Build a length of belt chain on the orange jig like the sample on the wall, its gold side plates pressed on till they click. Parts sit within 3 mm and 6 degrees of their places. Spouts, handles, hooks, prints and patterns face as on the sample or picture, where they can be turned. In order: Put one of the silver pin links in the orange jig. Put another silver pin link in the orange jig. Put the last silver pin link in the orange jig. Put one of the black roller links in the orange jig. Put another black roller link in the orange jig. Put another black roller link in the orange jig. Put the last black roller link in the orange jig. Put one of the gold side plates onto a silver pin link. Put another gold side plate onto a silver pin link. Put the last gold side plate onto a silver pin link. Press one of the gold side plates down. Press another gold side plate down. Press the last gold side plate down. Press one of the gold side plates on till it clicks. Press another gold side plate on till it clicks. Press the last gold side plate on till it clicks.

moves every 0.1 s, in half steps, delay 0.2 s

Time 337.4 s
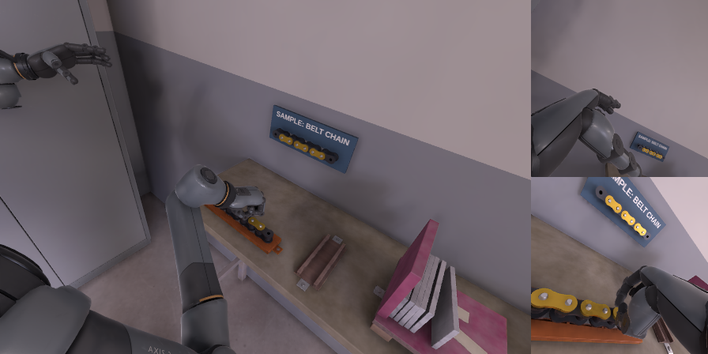C537 R505627371522597511586476545000t515543606i524549608m506545564r486543556e491611269 L384551424596519478472539412096t517513622i529394623m506393625r482393621e280566343

R506538498t503502499i500497497m500500498r500501499
R500536500t502499500i500500499 L498502501
R499538498t503504499i500496497m500500501r500499501
R502540499t504507498i499491495e499500493
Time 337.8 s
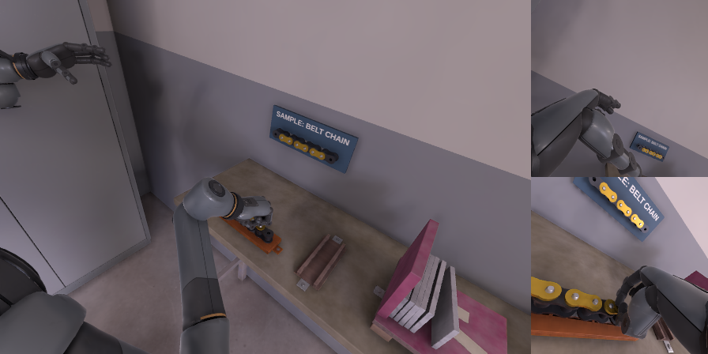C537 R507631369522597512586475545000t515543605i524549607m506545563r486544556e491611265 L384551424596519478472539412096t517513622i529394623m506393625r482393621e280566343

R503540500t504508498i499489495r500499501
hold
Rm500500499
Rr500500499
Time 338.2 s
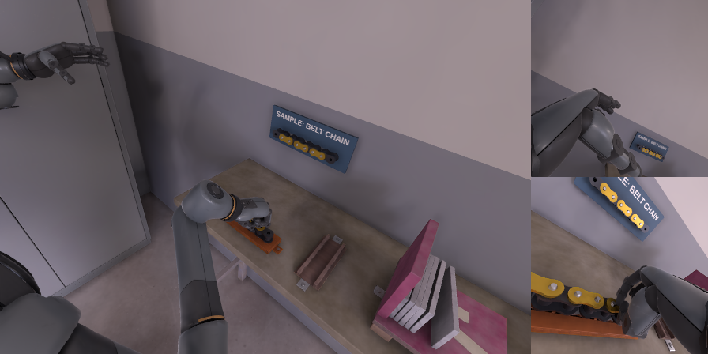C537 R507632369522597513586474545000t514545603i524549606m506545565r487542557e491611265 L383551424596519479473539412096t517513622i529394623m506393625r482393621e280566343

R503534500i499491496
R503524500t504502500i499495498m500500502r500500502
R504508502t503495503i500503501m500500506r500498506
R504486502t502490504i501509503m500498508r500498507
R502464499500498500500t503492504i501507503m500499508r500499506
R499456493503490495500t502490503i501509502m500500506r500500505
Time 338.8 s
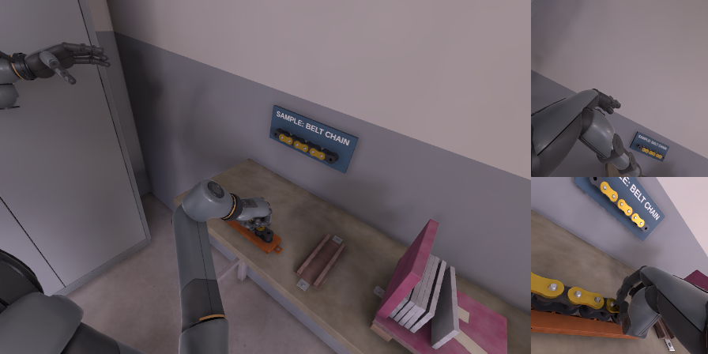C537 R507632369522597512586475545000t514544603i524549606m506545566r487542559e491611265 L383552424596519479473539412096t517513622i529394623m506393625r482393621e280566343

R499462483505482491500t501488501i501511500r500500503
R498468478508476491500t500485501i501515500e518472445
R500472477508474491500t500484501i502517500
R501474479509472488500t500488502i501512502
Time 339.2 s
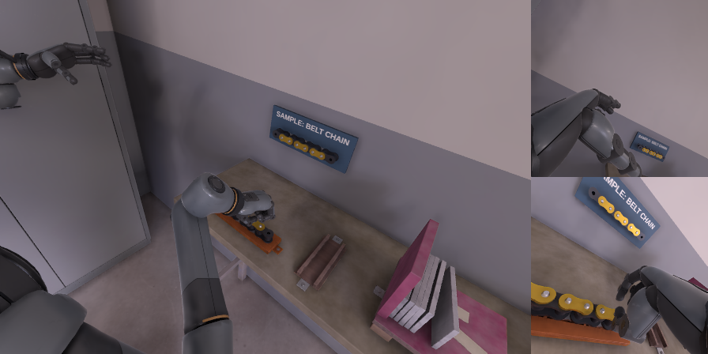C537 R507624368524596515581472551005t517531608i525562609m506544575r487540566e493609262 L384552425596519478472539412096t517513622i529394623m506393625r482393621e280566343

R501474479509472488500t500492501
R498474478508474491500
R498478481507478492500i500501500
R500488490503488495500
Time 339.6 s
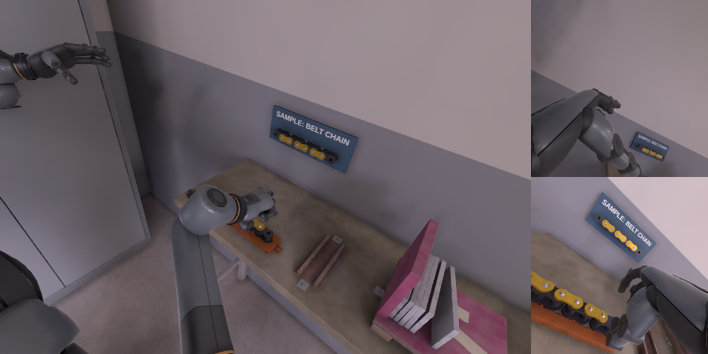C537 R507618364527593526567462564029t517515609i527578610m506544575r487540567e495602248 L384552425596519478472539412096t517513622i529394623m506393625r482393621e280566343

hold
hold
hold
hold
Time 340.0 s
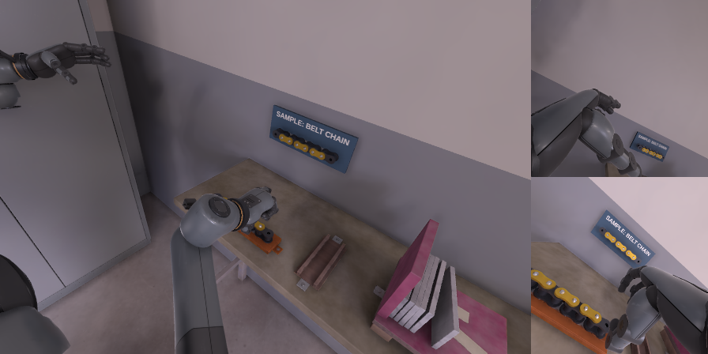C537 R507615361528591532558458570031t517513609i527579611m506544575r487540567e495598241 L384551425596519478472539412096t517513622i529394623m506393625r482393621e280566343

hold
hold
hold
hold
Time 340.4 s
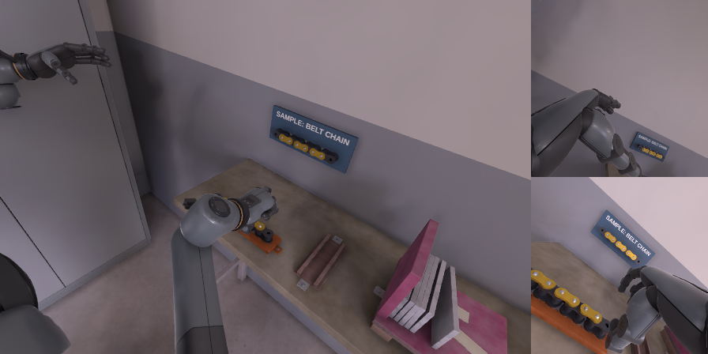C537 R507615361528591532558458570032t517513609i527579611m506544575r487540567e495599241 L384552425596519479472539412096t517513622i529394623m506393625r482393621e280566343

hold
hold
hold
hold
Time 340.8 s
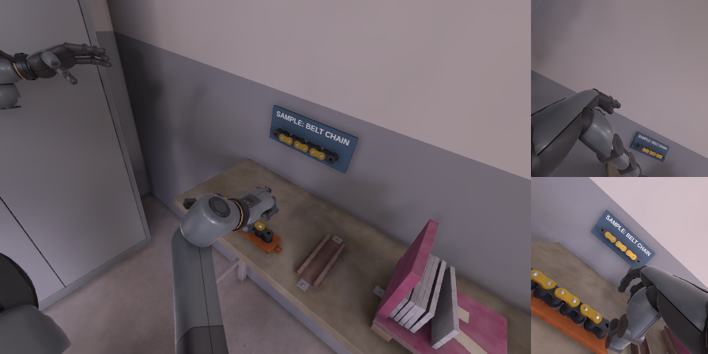C537 R507615361528591532558458570032t517513609i527579611m506544575r487540567e495599241 L384552425596519479472539412096t517513622i529394623m506393625r482393621e280566343

hold
hold
hold
hold
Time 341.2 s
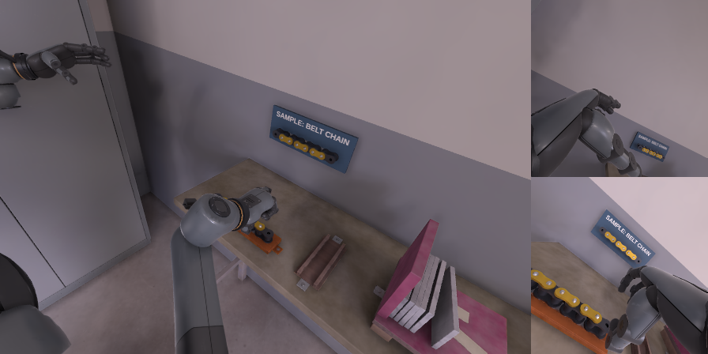C537 R507615361528591532558458570032t517513609i527579611m506544575r487540567e495599241 L384552425596519479472539412096t517513622i529394623m506393625r482393621e280566343

done
